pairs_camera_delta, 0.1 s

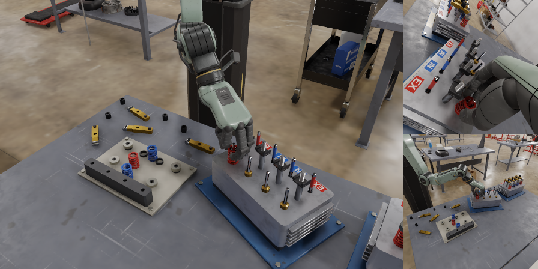R 75 33 873, 2 81 58, 50 49 -71, 20, tips 20 37 149, 31 76 150, 8 75 150, -13 52 67. Base. Camera 703, -1 -79 -61

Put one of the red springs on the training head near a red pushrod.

position x=+0 y=+0 z=+0 grip=+1 thumb thumb_x=+0 thumb_y=+0 thumb_z=+0 index index_x=+0 index_y=+0 index_z=+0 middle middle_x=+0 middle_y=+1 middle_z=+0 ring ring_x=+0 ring_y=-1 ring_z=+0
